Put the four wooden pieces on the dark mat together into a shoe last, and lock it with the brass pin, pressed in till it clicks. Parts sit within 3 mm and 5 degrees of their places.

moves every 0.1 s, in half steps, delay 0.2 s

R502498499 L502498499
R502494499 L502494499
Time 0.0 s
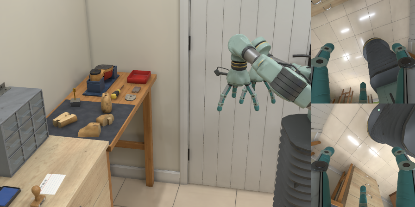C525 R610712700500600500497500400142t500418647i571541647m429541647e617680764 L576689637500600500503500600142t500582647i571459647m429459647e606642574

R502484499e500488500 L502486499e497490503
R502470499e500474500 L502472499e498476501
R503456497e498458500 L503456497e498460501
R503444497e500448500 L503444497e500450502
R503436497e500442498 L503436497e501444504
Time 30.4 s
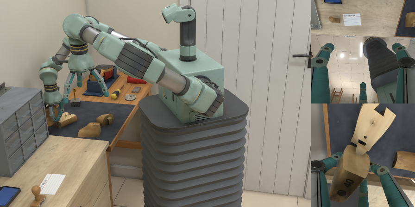C525 R375738709500600500584500446033t500442646i504505647m494505646e426631723 L433659602500600500466500594142t500582647i571459647m429459647e484611554

Re510526500 L502544499e495548503
Re508526500 L502540499e495544503
R504496499e506524500 L502534499e495538503
Re504520499 L504526499e497532503
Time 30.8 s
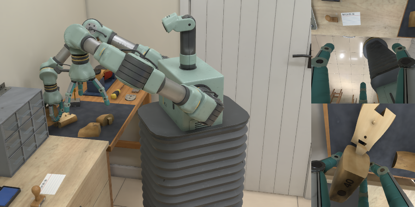C525 R375738709500600500584500446033t500442646i504505647m494505646e429635724 L433667602500600500466500594142t500582647i571459647m429459647e484620554

L504518499e495524503
R502496499502500500500
hold
R502496499
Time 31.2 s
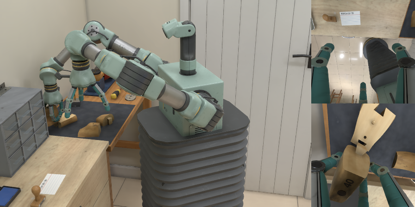C525 R375738709500600500584500445033t500442646i504505647m494505646e431637725 L433672602500600500466500594142t500582647i571459647m429459647e484626554

hold
hold
hold
R504498501498500500500e496514509
R505502503498498500500e496520517
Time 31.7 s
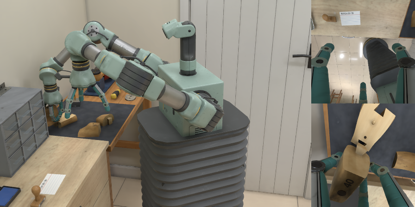C525 R375738709500600500584500445033t500442646i504505647m494505646e431637724 L433672602500600500466500594142t500582647i571459647m429459647e484626554

R505504505496496501500e494524523
R504506507496496501500e497522522
R505506505e494522517
R506506501e493522513
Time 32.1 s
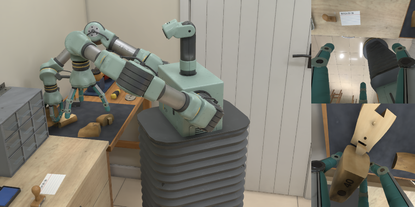C525 R375739709501600499585499447033t500442646i504505647m494505646e431639727 L433672602500600500466500594142t500582647i571459647m429459647e484626554

R504508499e492522508
R504508499e492522508
R502510499e492522506
R502508499e490522506
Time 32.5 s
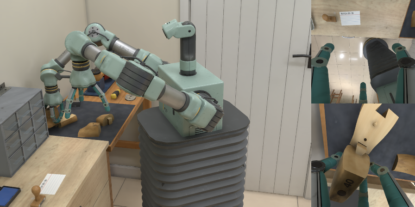C525 R375741710501600498585498447033t500442646i504505647m494505646e431642730 L433672602500600500466500594142t500582647i571459647m429459647e484626554

R502508499e492522506
R504508499e491520504
R504510499e491520502
R504510499e490516498
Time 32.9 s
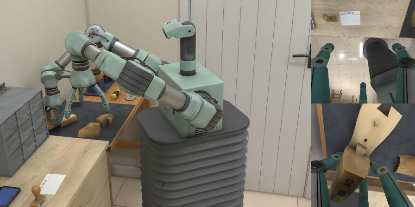C525 R375743710501600498585498447033t500442646i504505647m494505646e430644732 L433672602500600500466500594142t500582647i571459647m429459647e484626554

R502508499
R502508499
R502508499
R504510499
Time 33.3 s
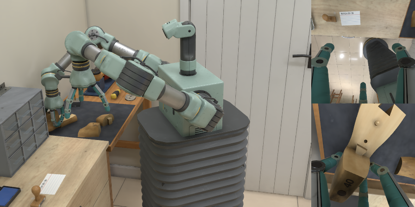C525 R375746710501600498585498447033t500442646i504505647m494505646e430646733 L433672602500600500466500594142t500582647i571459647m429459647e484626554

R504508499
R504506499
hold
hold
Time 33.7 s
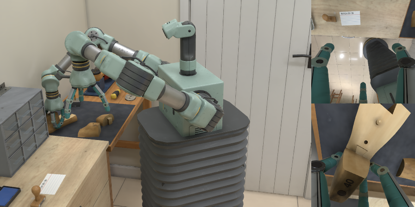C525 R375748710500600498585498447032t500442646i504505647m494505646e429648733 L433672602500600500466500594142t500582647i571459647m429459647e484626554

hold
Rt500528497i474482477m525485479
Rt500513500i487491492m512492492
Rt500499500i500501500m499500500
R504494499t500498500i501501500m499501500
R504484499t500498500i503501500m498501500
R502468499t500497500i503501499m498502499
R502438499t500493500i513506499m488507499
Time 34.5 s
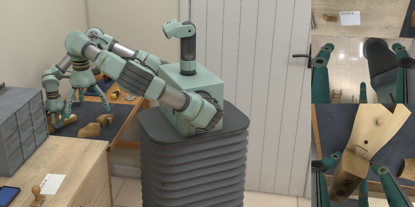C525 R375748710500600498585499447037t500439646i505507648m492506647e429648733 L433672602500600500466500594142t500582647i571459647m429459647e483626554

R504412499500498500500t500498500i511505499m489506500
R508402500500492500500t500494501i523512500m476513501e523458506 L505498497
R514408503502482500500t500487500i532517500m469517500e526468519
R529432509502460500500t500484500i532517500m470516500e529478532
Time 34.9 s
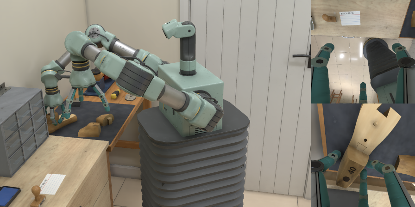C525 R375740710500600498585498447053t500433646i514510647m484510646e431643734 L433673602500600500466500594142t500582647i571459647m429459647e484626554

R542456514501438502500t500490500i522511499e533484541
R555478518501420504500t500499500e536488546
R559492519501410504500t500505500e537494550
R564498518501406504500t500508500
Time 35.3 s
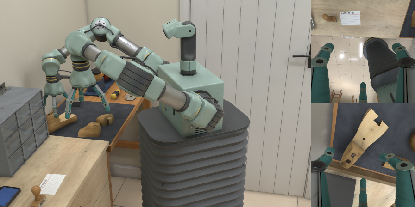C525 R379727711500600498594499465110t500419646i547527647m453527647e437637739 L433673602500600500466500594142t500582647i571459647m429459647e484626554

R564502518501406504500t500508500
R564506518499406506500t500507500
R561508519499406506500t500506500
R561510519497406505500t500506500
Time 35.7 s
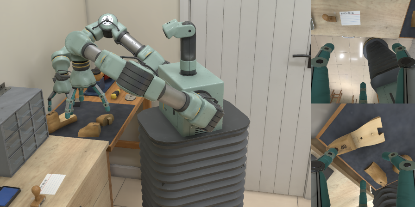C525 R390727715498600498597503525109t500428647i550529646m450529647e446636751 L433672602500600500466500594142t500582647i571459647m429459647e484626554

R561510519497408503500t500506500
R563510520497408503500t500507500
R563508520497406503500t500507500
R561508519495406503500
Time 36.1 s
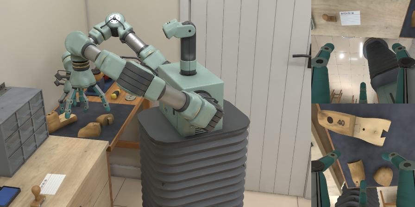C525 R399729718497600495573506568105t500434647i550529646m450529647e452638759 L433673602500600500466500594142t500582647i571459647m429459647e484626554

R561510519495406503500t500503500
R561510519496406501500
R561510519496406501500
R561508519494406499500
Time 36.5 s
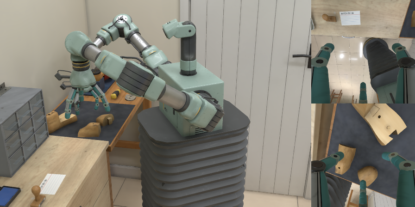C525 R410731722499600490520510598100t500441647i550529646m450529647e462643769 L433673602500600500466500594142t500582647i571459647m429459647e484626554

R561510519494406499500
R561510519494408499500
R559510519496410499500
R551506517496420499500
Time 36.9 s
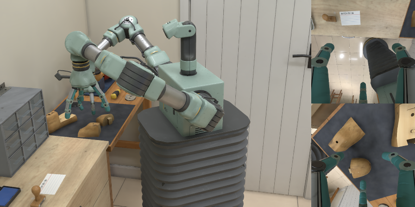C525 R420734726505599488465513593100t500442647i550529646m450529647e468646774 L433673602500600500466500594142t500582647i571459647m429459647e484626554

R544506513499432498500
R533502510499450498500
R523502506499466498500
hold
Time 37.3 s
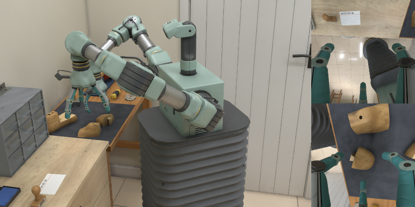C525 R429735729511599490427515567100t500442647i550529646m450529647e471645775 L433673602500600500466500594142t500582647i571459647m429459647e484626554

hold
hold
hold
R504504499502500500500
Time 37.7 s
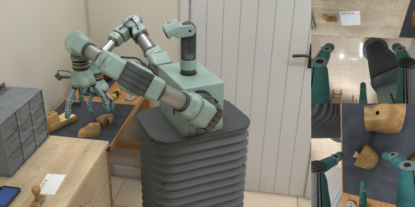C525 R431736729513599490421516559100t500442647i550529646m450529647e471645776 L433673602500600500466500594142t500582647i571459647m429459647e483626554

R504516499501498502500
R504538499
R502554500
R502558500
R502552500
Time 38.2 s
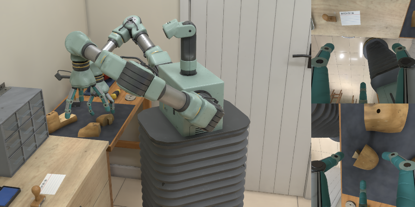C525 R431740729513599491420515558100t500442647i550529646m450529647e469649776 L433673602500600500466500594142t500582647i571459647m429459647e483626554

R504538499
R504528499
hold
hold
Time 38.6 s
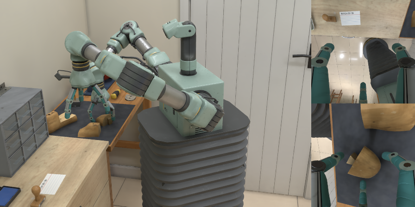C525 R431749730513599491420516558100t500442647i550529646m450529647e467654777 L433673602500600500466500594142t500582647i571459647m429459647e483626554

R502498500
Rt500504500i496498500m503498500
Ri495497500m504498500
Rt500504500m504498500
Ri495497500m504498500
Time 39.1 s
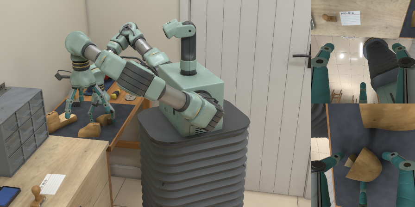C525 R431751729512599491420515558099t500442647i550529646m450528647e466655777 L433673602500600500466500594142t500582647i571459647m429459647e484626554

Rt500502500i495497500m504498500
Rt500502500i495497500m504498500
Rt500503500i495497500m504498500
Rt500505500i496498500m504498500
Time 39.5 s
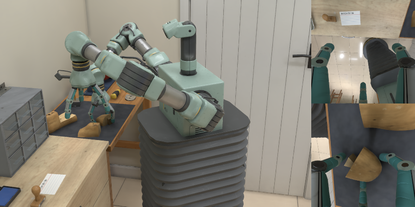C525 R431751730512599491420515558088t500446647i544525646m455526647e466655777 L433673602500600500466500594142t500582647i571459647m429459647e483626554

Rt500505500i496498500m504498500
Rt500505500i496498500m504497500
Rt500505500i500500501m501500500
Rt500501500i499500500m501500500
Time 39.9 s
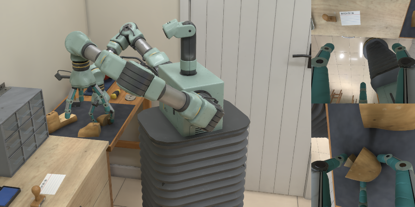C525 R431751730512599491420515558079t500451647i539523646m459524647e466655777 L433673602500600500466500594142t500582647i571459647m429459647e484626554

Rt500511498i486492497m515492497
Rt500521495i472484490m528484491
Rt500529492i464479484m536479485
Ri465480485
Ri465481486
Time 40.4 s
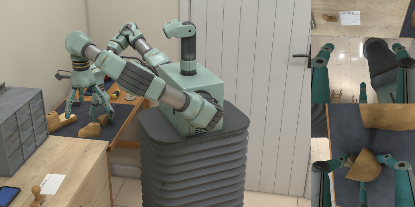C525 R431751730512599491420515558072t500455646i537521646m461522646e466655777 L433673602500600500466500594142t500582647i571459647m429459647e484626554

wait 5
R504496501
hold
hold
hold
R502484499
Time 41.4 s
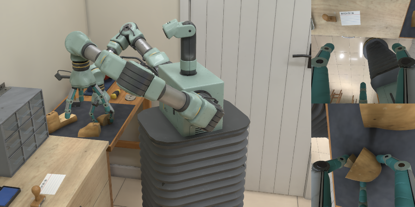C525 R431751730512599491420515558072t500456646i537521646m461522646e467655777 L433673602500600500466500594142t500582647i571459647m429459647e483626554

R502472500500502500500
R495454503500510500500
R486448507500520500500i465482486m536481486
R468454513500538500500
R454468519500554500500
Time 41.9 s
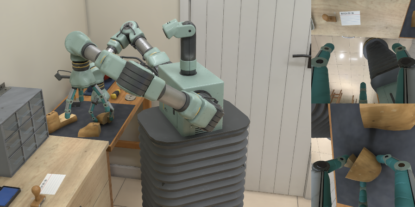C525 R430746730512599490422516561072t500456646i537521646m461522646e468651777 L433673602500600500466500594142t500582647i571459647m429459647e484626554

R442480525500564500500
R440486526500568500500
R440486526502570500500
R440486526502570500500
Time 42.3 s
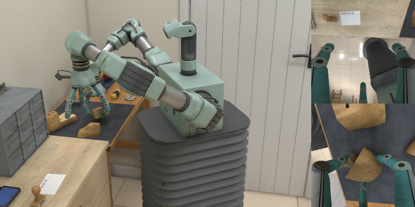C525 R422741733509599487444516582072t500456646i537521646m461523646e469652777 L433673602500600500466500594142t500582647i571459647m429459647e483626554

R440484526501570502500
R440486524500570502500
R440486524500570502500
R440488524500570500500i464483486
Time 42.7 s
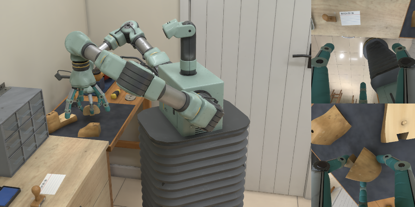C525 R410739738503599485482515597072t500456646i537521646m461523646e466653776 L433673602500600500466500594142t500582647i571459647m429459647e484626554

R440490526502570500500
R440492524501568502500
R445496521501562502500
R454502518500554502500
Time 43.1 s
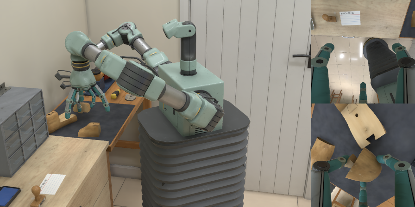C525 R399738742497599485524515596072t500456646i537522646m461523646e462654774 L433673602500600500466500594142t500582647i571459647m429459647e484626554

R468506513500538502500
R482510508500524502500
hold
hold
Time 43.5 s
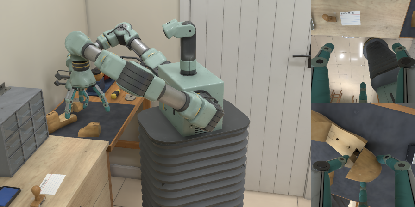C525 R391739745492599487551515585072t500456646i537522646m461523646e459654772 L433673602500600500466500594142t500582647i571459647m429459647e484626554

Ri464482485m537482485
R504496499500500500500
hold
hold
hold
